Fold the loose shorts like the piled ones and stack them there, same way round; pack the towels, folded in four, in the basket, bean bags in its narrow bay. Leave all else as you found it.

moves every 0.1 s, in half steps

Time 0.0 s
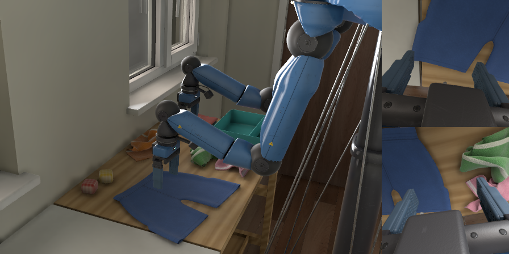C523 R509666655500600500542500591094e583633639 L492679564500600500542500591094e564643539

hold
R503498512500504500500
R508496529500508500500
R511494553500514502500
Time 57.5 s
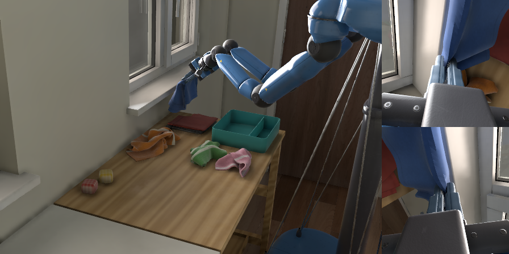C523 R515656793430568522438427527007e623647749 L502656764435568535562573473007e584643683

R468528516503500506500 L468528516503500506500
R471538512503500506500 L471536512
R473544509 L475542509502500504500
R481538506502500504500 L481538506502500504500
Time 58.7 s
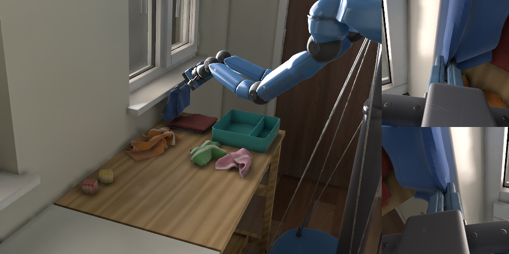C523 R506669797427564524441424526007e620645750 L494668768433564536559576474007e582640684

L500498498
hold
hold
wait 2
R500508498 L502508498
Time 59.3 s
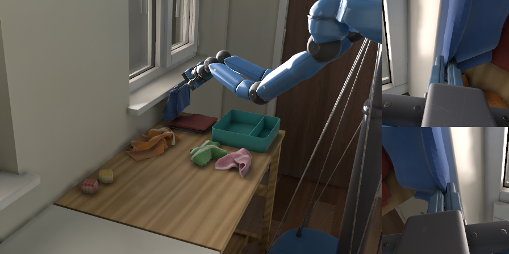C523 R507668797427564523441424525007e620645750 L494668768433564536559576474007e582640684

R500518498 L501520496
R503528496500500498500 L503528496500500498500
R507532495 L505532495499498496500
R515532492499500496500 L515532492499498494500
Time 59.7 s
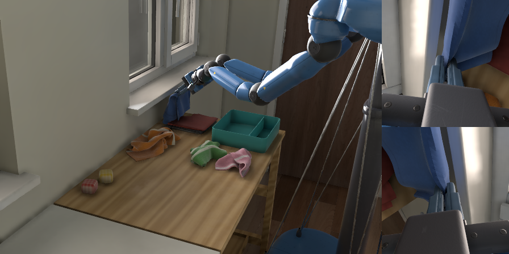C523 R507674797428565523440424526007e621646749 L494674767433566536561575474007e582641683

R525526489497500494500 L525528489497500494500
R532524486497500492500 L532522486497500494500
R536524485497500492500 L536522485497500492500
R534524486497500492500 L536524485497500492500
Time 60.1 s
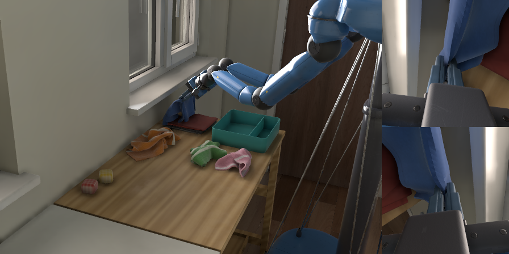C523 R514680794432570522436428527007e626649747 L501680764437570534564572473007e585645680

R530526486497500492500 L532526486497500492500
R529528486497500492500 L530528486497500492500
R529528488497500492500 L529528488497500492500
R529528488497500492500 L529530488497500492500
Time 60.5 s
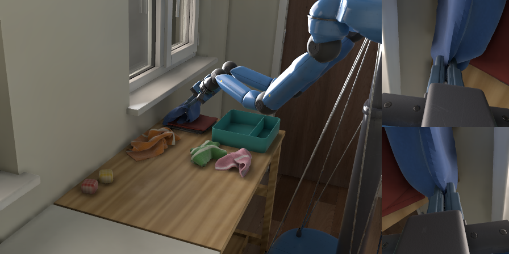C523 R519686791435573520432432529007e630653745 L507686762440573533568568472007e589649677

R529526488497500494500 L529528488497500492500
R530528486497500492500 L529528486497500492500
R530528486497500492500 L529526486497500492500
R530528486495500491500 L531526488495500493500
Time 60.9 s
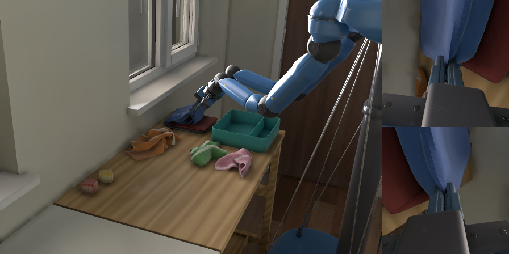C523 R526692789439577519429437530007e634656743 L513692759445577531572563470007e591652675

R531526488495500491500 L532528486495500491500
R531524488497500490500 L532526486497500490500
R532526486497498490500 L530524486497500490500
R530524484495498491500 L532524486495500489500
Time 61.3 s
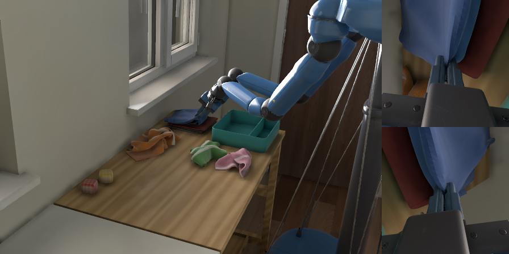C523 R534699785446582516424444532007e637658742 L521699756451582528576556468007e594654673

R530524486495500491500 L532522486495500489500
R525518489497500492500 L527520489497500492500
R519514492497500494500 L519514492497500494500
R511508495499500496500 L510506497
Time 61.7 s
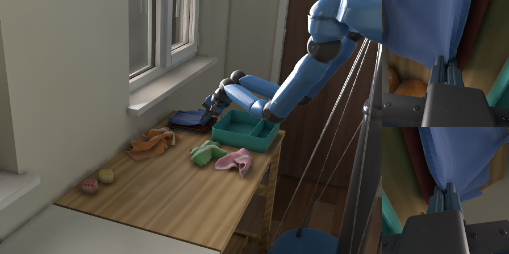C523 R539703783450586513421449534007e640660741 L527703753456586526580550466007e596656671

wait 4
R500498500
hold
hold
R504504498498500498500 L504504498502502500500
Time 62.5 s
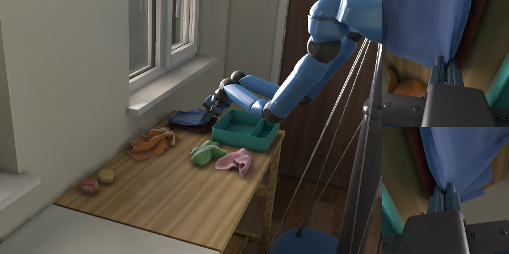C523 R540703783451586514420449533007e640660741 L527703753457586526580550466007e596656671

R507508495498502498505 L507508495502502500505
R509508495 L507508495
R507504495500500500517 L508504497500500500517
R506498497 L508500497
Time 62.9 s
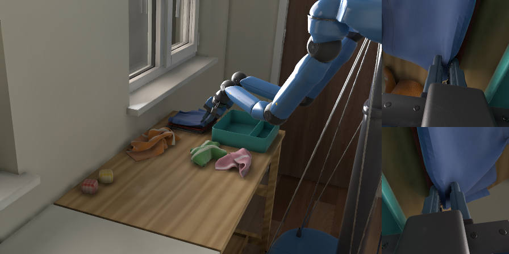C523 R541705782452587513420450535024e641661740 L529705753457586527580550466020e597657670

R504494498500500500514 L506496497500500500518
R506492497 L504490498
R508488497500500500505 L506486497500500500504
R508482497 L507482495
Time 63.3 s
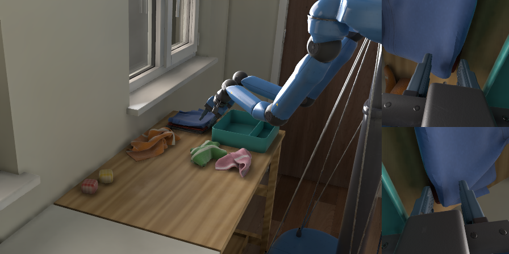C523 R542703781452586513420450535043e643661739 L530703752457586527580550466042e598657669

R509476495 L509476495
R511464495498500496500 L511466495498500496500
R512452497497500492508 L511454493495500493508
R511442509495500489500 L502442486495500489500
